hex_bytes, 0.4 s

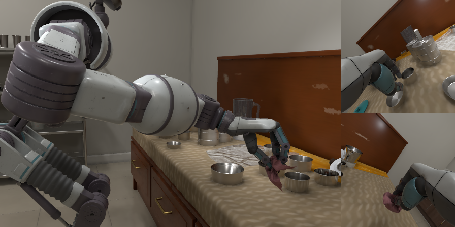R 301 256 792, 49 86 -11, 84 -51 -19, 0, tips 19 39 152, 29 57 153, 6 58 153. L -27 326 1749, 36 90 24, -77 43 -47, 14, tips 21 -41 153, 30 -75 155, 6 -75 155. Base. Camera 1012, 0 16 99, 100 -1 0

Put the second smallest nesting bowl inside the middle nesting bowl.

800800800800800800FFF80080080080080080080080080050B7738488747986A4E1C800800800800800800800800800800800800
